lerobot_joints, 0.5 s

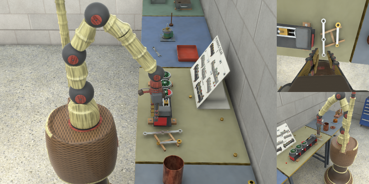R joints 5 -3 24 124 1 34 -6, 412 -30 146, 1 1 -100, -1 -100 -1, 32. Torso joints 234. Base. Camera 135 -1421 1345, 11 80 -59, 99 -14 -1
{"j1.pos": 5.1, "j2.pos": -2.8, "j3.pos": 24.5, "j4.pos": 123.6, "j5.pos": 1.4, "j6.pos": 34.3, "j7.pos": -5.6, "grip.pos": 24, "t1.pos": 233.6, "forward.pos": 0.0, "left.pos": 0.0, "turn_left.pos": 0.0}

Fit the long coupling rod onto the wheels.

{"j1.pos": 5.6, "j2.pos": 2.7, "j3.pos": 29.9, "j4.pos": 122.8, "j5.pos": 0.7, "j6.pos": 24.0, "j7.pos": -4.0, "grip.pos": 24, "t1.pos": 233.6, "forward.pos": 0.0, "left.pos": -0.2, "turn_left.pos": 0.0}
